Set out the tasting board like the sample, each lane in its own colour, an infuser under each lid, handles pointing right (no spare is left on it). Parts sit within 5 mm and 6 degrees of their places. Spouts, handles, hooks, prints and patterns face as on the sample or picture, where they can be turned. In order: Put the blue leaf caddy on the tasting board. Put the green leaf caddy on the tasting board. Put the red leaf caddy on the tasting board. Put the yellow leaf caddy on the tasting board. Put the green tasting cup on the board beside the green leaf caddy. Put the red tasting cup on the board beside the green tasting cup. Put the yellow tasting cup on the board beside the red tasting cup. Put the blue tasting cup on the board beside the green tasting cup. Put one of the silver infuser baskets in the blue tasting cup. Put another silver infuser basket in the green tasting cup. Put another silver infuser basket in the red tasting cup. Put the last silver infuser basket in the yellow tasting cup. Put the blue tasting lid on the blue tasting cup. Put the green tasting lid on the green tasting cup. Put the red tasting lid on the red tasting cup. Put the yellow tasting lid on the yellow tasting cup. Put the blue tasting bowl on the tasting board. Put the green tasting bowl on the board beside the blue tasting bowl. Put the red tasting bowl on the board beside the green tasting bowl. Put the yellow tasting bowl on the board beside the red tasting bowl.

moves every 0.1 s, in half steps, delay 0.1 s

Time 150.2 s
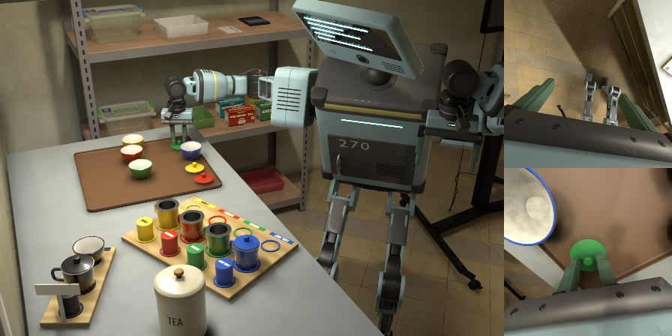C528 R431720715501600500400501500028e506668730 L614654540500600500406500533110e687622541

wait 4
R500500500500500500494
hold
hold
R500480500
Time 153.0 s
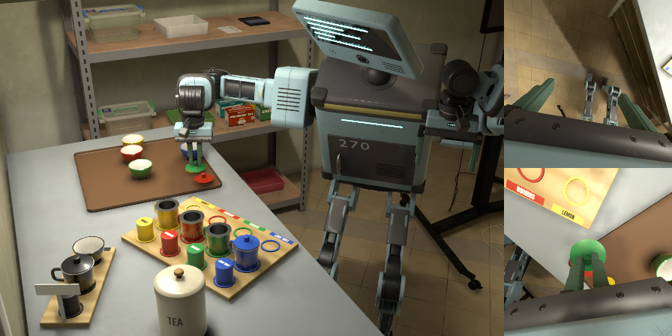C528 R456696622500600501400500500014e462656697 L614654540500600500406500533110e687622541

R531492394
R531492394
R529494394
R529494392
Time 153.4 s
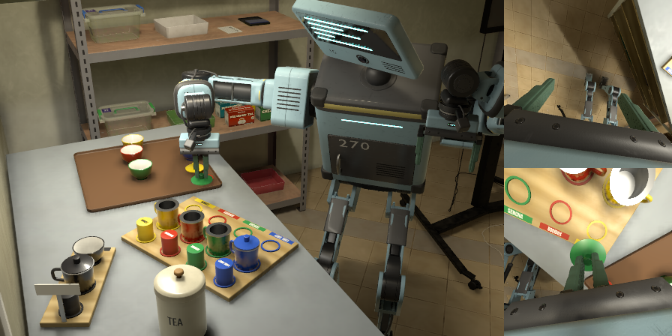C528 R462694598500600501400500500014e451650674 L614654540500600500406500533110e687622541

R529494394e481478391 Le500500500
R529494394498500500500
R529498394
R529498392
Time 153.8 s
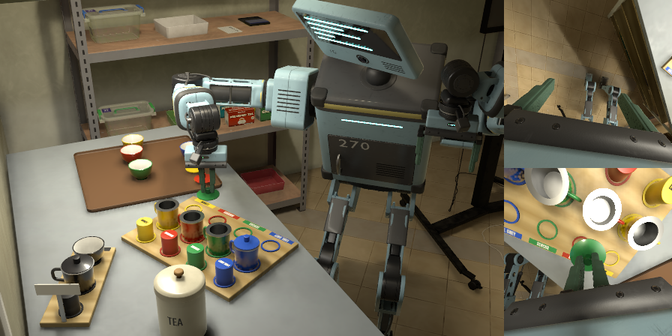C528 R469693575500600501400500501014e449645649 L614654540500600500406500533110e687622541

R529500394e513488392
R528502401
R525506413e524484417
R516510440e519482446
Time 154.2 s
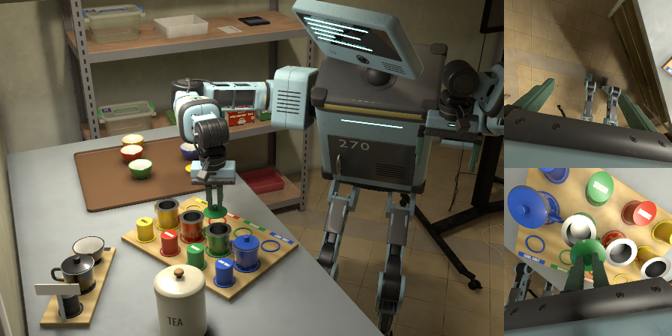C528 R475694552500600500400500501014e453642627 L614654540500600500406500533110e687622541

R509512465e511496469
R503508488e505500487
Re500500500
R500500500
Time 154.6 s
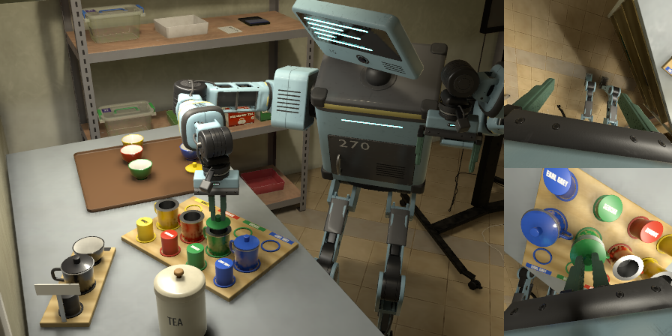C528 R476695549500600500400500501014e454641623 L614654540500600500406500533110e687622541

hold
R500502500
R500510502
R500520502
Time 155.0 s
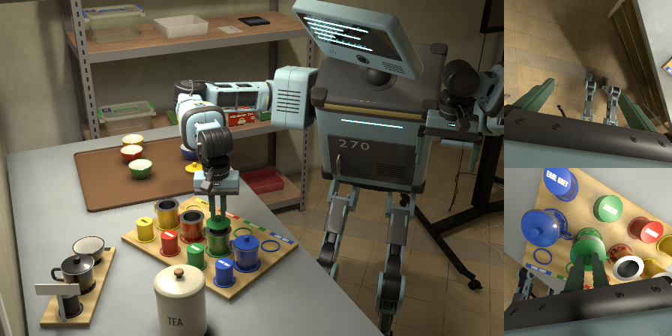C528 R476696549500600500400500501014e454641623 L614654540500600500406500533110e687622541

R500522500
R500518498
R500512500
R500506500
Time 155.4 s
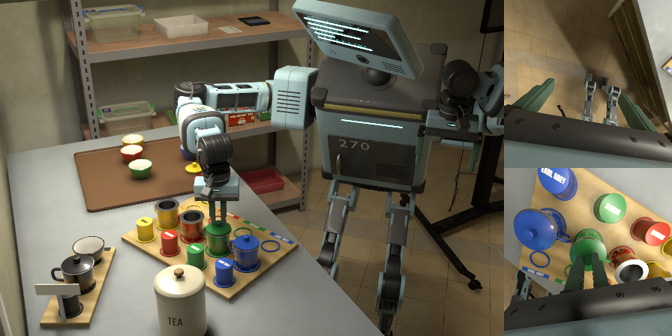C528 R476700549500600500400500501014e454643623 L614654540500600500406500533110e687622541

R500502500
hold
hold
R502500500500500500511
hold
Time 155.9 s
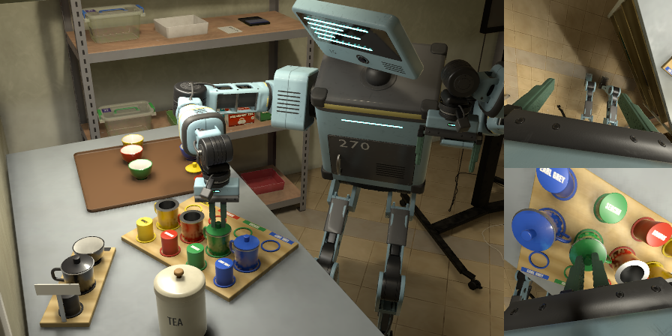C528 R476700549500600500400500501022e454643623 L614654540500600500406500533110e687622541

R500500500
hold
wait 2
R500480500
R500458500
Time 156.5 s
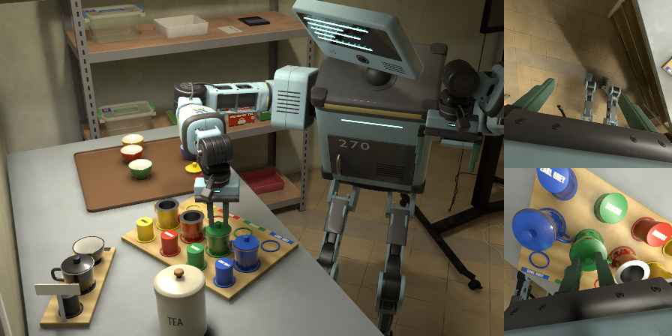C528 R476700549500600500400500501025e454642623 L614654540500600500406500533110e687622541

R498436502
R497428512e499480510
R492446541
R487478572
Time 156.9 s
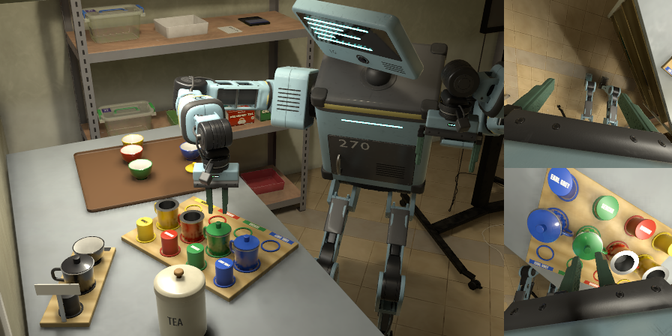C528 R476687551500600500400500500025e453638627 L614654540500600500406500533110e687622541

R483504592
R480520601502500500503
R480528605
R480530605
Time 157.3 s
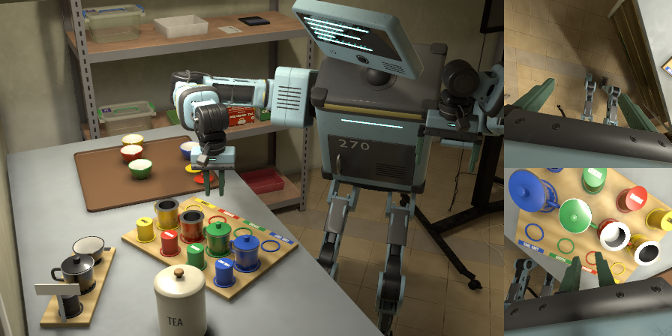C528 R471689574500600500400500501028e449642647 L614654540500600500406500533110e687622541

R480530605500500500500
R480530605
R480528603
R480528605
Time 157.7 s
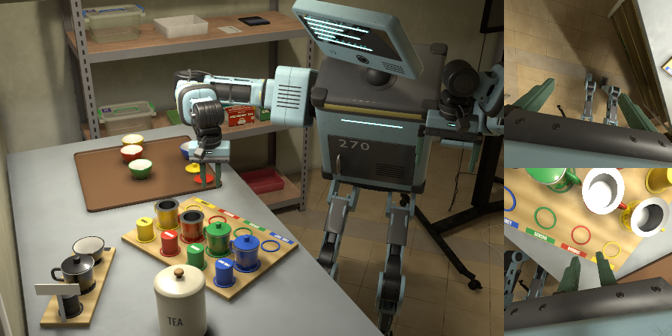C528 R468695594500600500400500501028e451649672 L614654540500600500406500533110e687622541

R482530604e537536611
R482530602e548532612
R480528603e557524609
R480528605e569526604
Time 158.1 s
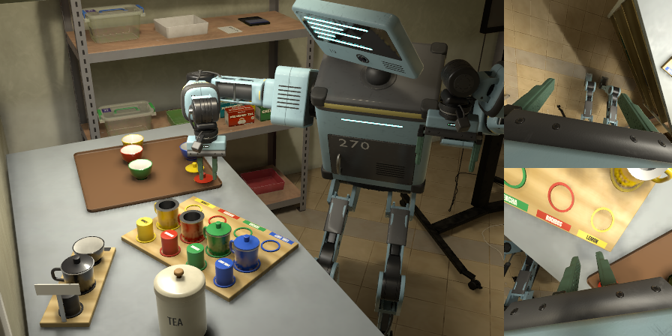C528 R463702620500600500400500501028e461657696 L614655540500600500406500533110e687623541

R480528603
R480530601
R482528596
R484522584
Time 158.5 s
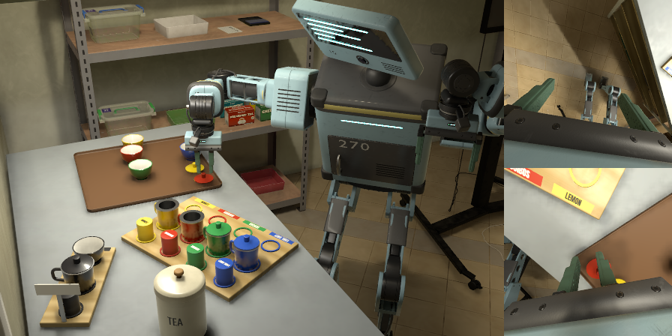C528 R460708639500600500400500501028e479662716 L614654540500600500406500533110e687623541

R488516560
R494510537
R496506517
hold
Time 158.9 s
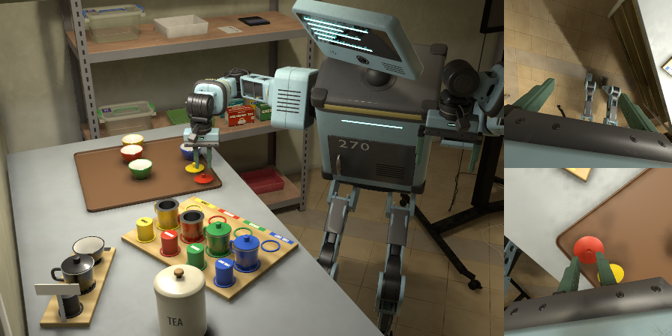C528 R458711651500600500400500501028e488663722 L614654540500600500406500533110e687623541

R500500500
hold
R500504500
R500522498
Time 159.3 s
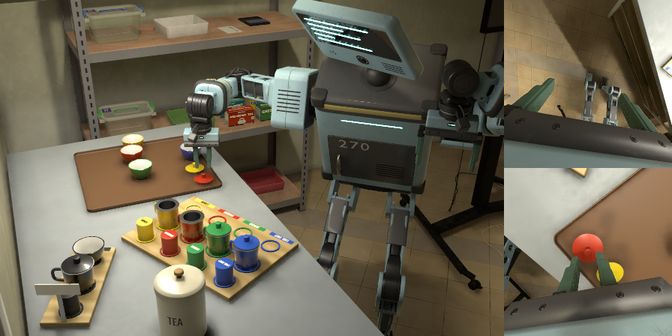C528 R458712651500600500400500501028e488663722 L614654540500600500406500533110e687623541

R502540498500502500500
R502538498
R500524500
R500510500
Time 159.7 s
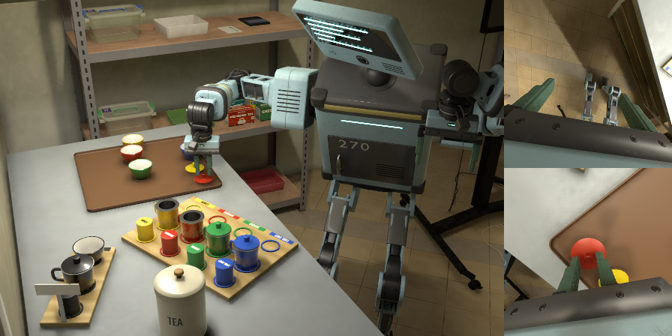C528 R458719651500600500400500501028e488664722 L614654540500600500406500533110e687623541

hold
R500500500
hold
R500500500500500500482
hold
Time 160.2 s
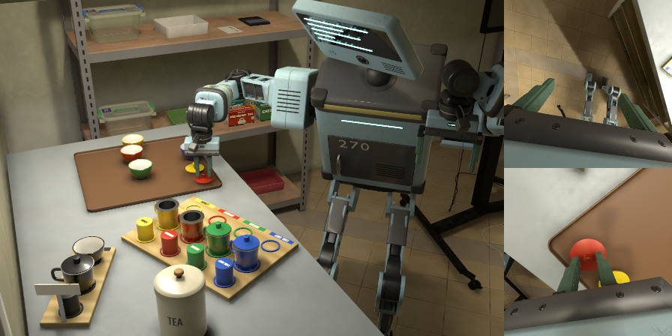C528 R458719651500600500400500501026e488664722 L614654540500600500406500533110e687623541

R500500500
hold
R500500500500500500494
R500500500500500500494
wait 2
R499482492
R500462478e479490490
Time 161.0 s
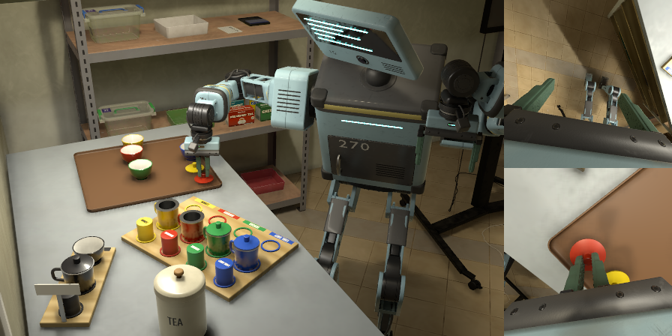C528 R458719651500600500400500502014e488664721 L614654540500600500406500533110e687623541

R501450448e446482463
R500450418
R498456400
R499464392
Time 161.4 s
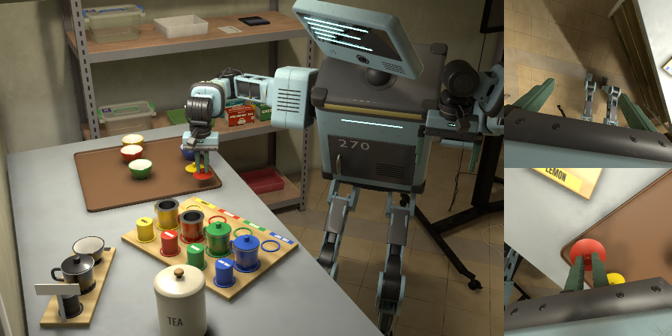C528 R458708637500600500400500501014e472661709 L614654540500600500406500533110e687622541

R501468391
R499468392
R499468390
R499470390
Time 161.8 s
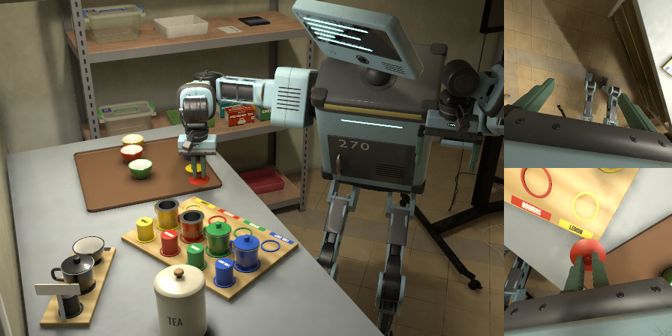C528 R457701614500600501400500501014e456655687 L614654540500600500406500533110e687622541

R499470392
R501472391
R501476389
R499484390
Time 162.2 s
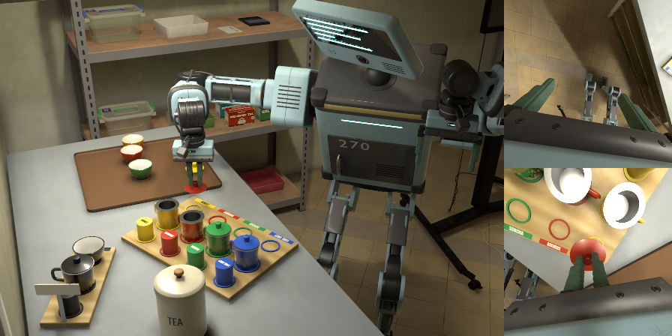C528 R457695590500600501400500502014e449646663 L614654540500600500406500533110e687622541

R497494396e496478398
R499504408e503488409
R500512436e504496439
R500514464
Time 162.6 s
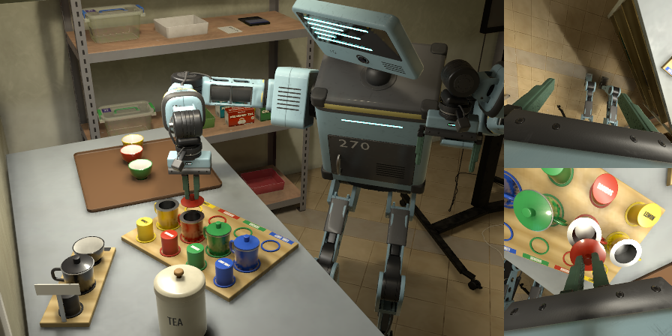C528 R457694568500600501400500502014e449643643 L614655540500600500406500533110e687623541

R498508484
hold
hold
hold
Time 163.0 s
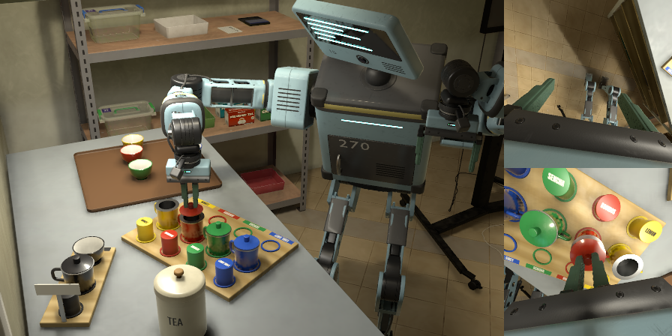C528 R457695565500600500400500501014e450643642 L614654540500600500406500533110e687622541

hold
R502510502
R502522502
R502524502
R500518500
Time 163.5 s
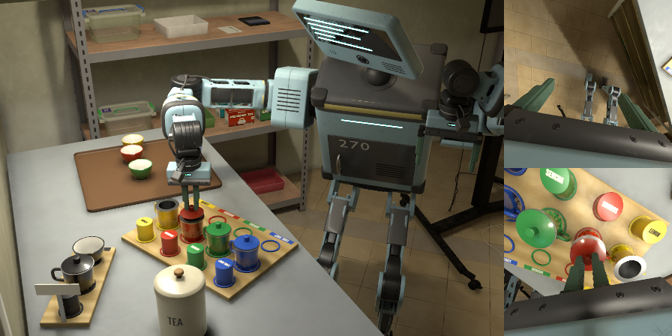C528 R457699565500600500400500501014e449644642 L614654540500600500406500533110e687622541

R500512500
R500506500
R500502500
hold
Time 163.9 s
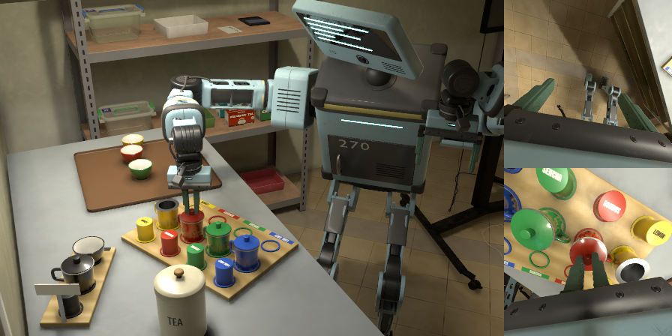C528 R457700565500600500400500501014e449644642 L614654540500600500406500533110e687622541

hold
hold
R500500500500500498511
hold
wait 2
